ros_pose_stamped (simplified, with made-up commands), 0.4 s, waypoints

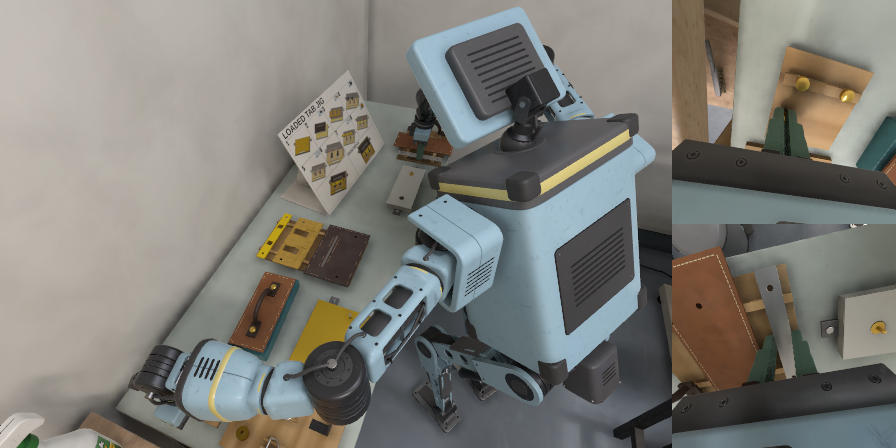R 545 -159 28, 0 0 -100, -60 80 0, 21. L 168 799 27, 0 -1 -100, 58 -81 0, 4. Base. Camera -219 667 877, 58 -34 -74, -55 -83 -4
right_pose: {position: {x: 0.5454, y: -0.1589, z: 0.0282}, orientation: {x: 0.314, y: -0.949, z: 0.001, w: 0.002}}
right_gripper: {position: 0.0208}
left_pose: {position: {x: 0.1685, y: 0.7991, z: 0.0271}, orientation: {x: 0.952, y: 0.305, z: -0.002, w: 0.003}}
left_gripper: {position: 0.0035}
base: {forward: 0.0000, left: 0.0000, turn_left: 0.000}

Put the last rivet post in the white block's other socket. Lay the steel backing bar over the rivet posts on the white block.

right_pose: {position: {x: 0.5454, y: -0.1587, z: 0.0535}, orientation: {x: 0.314, y: -0.949, z: 0.001, w: 0.002}}
right_gripper: {position: 0.0004}
left_pose: {position: {x: 0.1721, y: 0.7906, z: 0.1035}, orientation: {x: 0.952, y: 0.305, z: -0.002, w: 0.003}}
left_gripper: {position: 0.0000}
base: {forward: -0.0001, left: -0.0003, turn_left: 0.000}
